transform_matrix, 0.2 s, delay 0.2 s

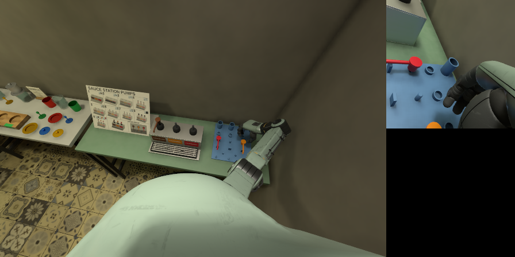R 558 -402 97, 0 1 -100, 89 46 0, 45, tips 20 24 149, 31 88 150, 8 89 150, -13 48 80. Base. Head -8 56. Camera 101 -11 945, 55 -8 -83, -14 -99 0
matrix: -0.456 0.890 -0.003 0.558 0.890 0.456 0.007 -0.402 0.008 0.001 -1.000 0.097; gripper: 0.045; thumb: 0.020 0.024 0.149; index: 0.031 0.088 0.150; middle: 0.008 0.089 0.150; ring: -0.013 0.048 0.080
base: 0.000 0.000 0.000
head: -0.141 0.977

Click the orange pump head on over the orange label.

matrix: -0.455 0.890 -0.002 0.556 0.890 0.455 -0.003 -0.409 -0.001 -0.003 -1.000 0.094; thumb: 0.020 0.024 0.148; index: 0.031 0.089 0.149; ring: -0.013 0.048 0.079
